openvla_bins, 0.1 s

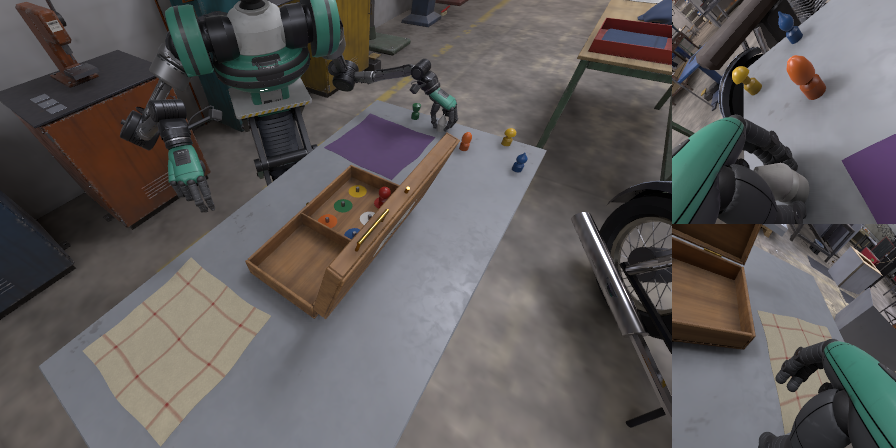R -328 -64 788, 9 72 69, 33 64 -70, 50, tips 15 14 124, 24 80 125, 6 80 125, -10 40 66, -22 39 60. L 408 -375 1184, 13 69 71, -84 -31 45, 27, tips 15 -21 125, 24 -63 125, 6 -63 125, -10 -40 66, -21 -39 60. Base. Camera 681, -5 -66 -75

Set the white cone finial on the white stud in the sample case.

128 128 128 128 128 128 135 128 128 128 128 128 128 128 128 128 128 128 128 128 128 128 128 128 128 128 128 128 26 128 125 127 128 130 128 128 129 127 128 128 128 128 128 128 128 128 128
